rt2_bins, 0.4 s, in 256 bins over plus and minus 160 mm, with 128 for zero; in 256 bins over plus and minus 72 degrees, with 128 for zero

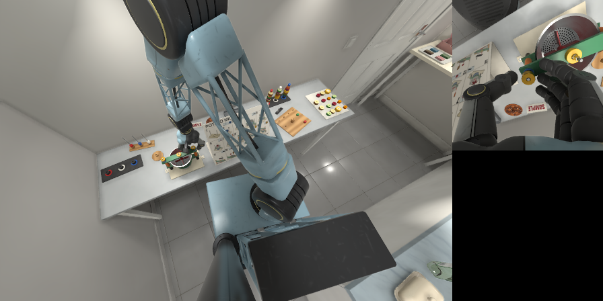R 464 287 184, 0 -1 -100, 29 96 0, 37, tips 0 -31 176, 30 29 178, 0 29 178, -30 29 178. Base. Camera 1 190 983, 44 -10 -89, -22 -97 0

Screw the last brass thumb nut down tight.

0 129 128 128 129 128 211 192 128 128 128 128 128 128 128 128 128 128 128 128 128 128 128
